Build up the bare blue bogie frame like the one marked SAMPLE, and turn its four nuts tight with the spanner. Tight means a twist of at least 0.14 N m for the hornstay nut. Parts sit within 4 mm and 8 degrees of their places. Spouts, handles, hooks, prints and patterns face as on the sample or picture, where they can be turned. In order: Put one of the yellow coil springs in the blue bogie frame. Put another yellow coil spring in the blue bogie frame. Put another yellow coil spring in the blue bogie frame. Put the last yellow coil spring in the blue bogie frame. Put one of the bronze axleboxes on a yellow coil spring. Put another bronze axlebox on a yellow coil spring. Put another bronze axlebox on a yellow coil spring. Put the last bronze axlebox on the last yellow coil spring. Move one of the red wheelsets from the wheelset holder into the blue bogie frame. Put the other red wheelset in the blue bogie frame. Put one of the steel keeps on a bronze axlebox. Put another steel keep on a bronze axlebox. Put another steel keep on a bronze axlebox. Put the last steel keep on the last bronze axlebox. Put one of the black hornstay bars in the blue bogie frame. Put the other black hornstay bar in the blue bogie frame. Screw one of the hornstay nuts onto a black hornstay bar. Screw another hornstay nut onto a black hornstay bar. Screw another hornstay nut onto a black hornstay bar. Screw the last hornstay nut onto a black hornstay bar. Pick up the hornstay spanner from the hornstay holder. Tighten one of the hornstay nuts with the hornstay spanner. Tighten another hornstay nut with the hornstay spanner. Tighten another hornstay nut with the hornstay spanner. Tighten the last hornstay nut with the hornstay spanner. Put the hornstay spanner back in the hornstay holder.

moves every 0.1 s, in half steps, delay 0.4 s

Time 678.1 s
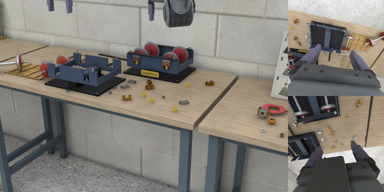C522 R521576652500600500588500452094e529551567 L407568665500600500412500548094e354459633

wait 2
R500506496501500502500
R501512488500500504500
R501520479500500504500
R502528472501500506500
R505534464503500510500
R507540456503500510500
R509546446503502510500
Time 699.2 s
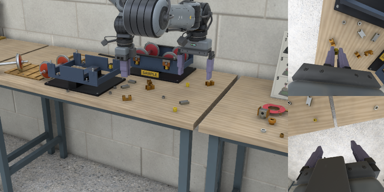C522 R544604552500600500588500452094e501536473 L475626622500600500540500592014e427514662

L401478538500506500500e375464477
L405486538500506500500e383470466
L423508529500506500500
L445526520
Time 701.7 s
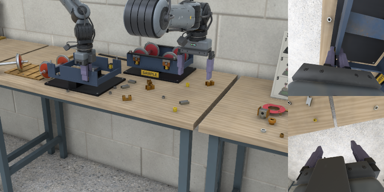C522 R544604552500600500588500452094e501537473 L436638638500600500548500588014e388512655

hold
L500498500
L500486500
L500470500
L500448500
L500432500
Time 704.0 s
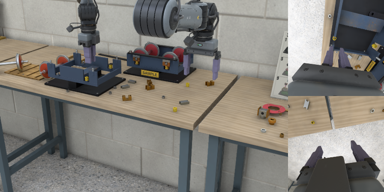C522 R555604552500600500588500452094e515537473 L447618638500600500548500588020e393501655

B519462500
B513473500
B507486500
hold
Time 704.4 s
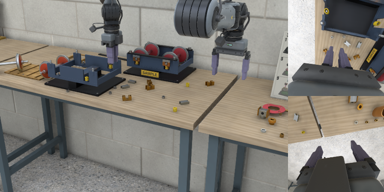C522 R580604551500600500588500452094e540537472 L472618637500600500548500588020e418501654

hold
hold
hold
hold
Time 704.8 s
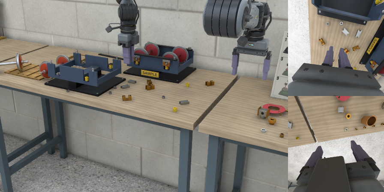C522 R592604551500600500588500452094e549537472 L484618636500600500548500588020e427501653

hold
L510496488500500500508
L525494474
L548504452500498500500
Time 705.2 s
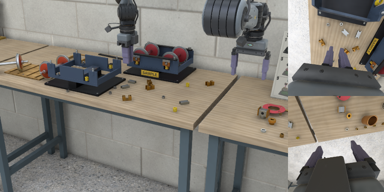C522 R591604551500600500588500452094e548537472 L483618637500600500548500588020e426501653

L566518434
L574526423500498500500e592560515
L576528423500496500500e600562509
L576530423
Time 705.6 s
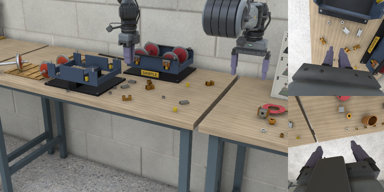C522 R591604551500600500588500452094e549537472 L487617633500600500548500588020e431504655

L577530422500498500500
L575532421500496500500
L574532423e594560465
L574536423500498500500e592556457
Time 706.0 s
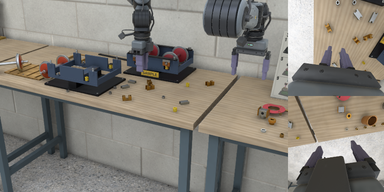C522 R591604551500600500588500452094e549537472 L503623616500600500546500589028e452518656

L573538426500498500500e584552449
L561542434500498500500e568544448
L547544450499498498500e551534455
L525534474
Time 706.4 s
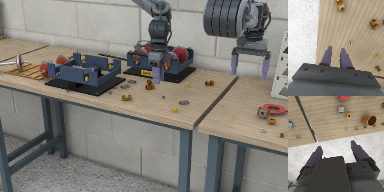C522 R591604551500600500588500452094e549537472 L519630598500600500544500590028e473532648

L508522494
L498512501500500500500
L500506500
L500502500
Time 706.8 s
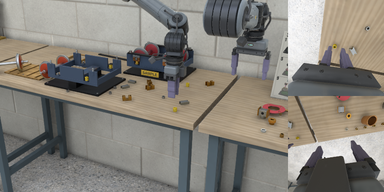C522 R591604551500600500588500452094e549537472 L531640585500600500542500591028e485540638

hold
hold
hold
L501516502
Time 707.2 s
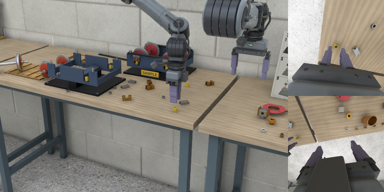C522 R591604551500600500588500452094e549537472 L531642585500600500542500591028e485540638

L501532502
L500538500
L500538500
L500530500
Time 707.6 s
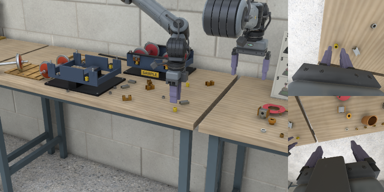C522 R591604551500600500588500452094e548537472 L531642585500600500542500591028e485540637

L499518498500500500483
L500508500
L500504500
hold
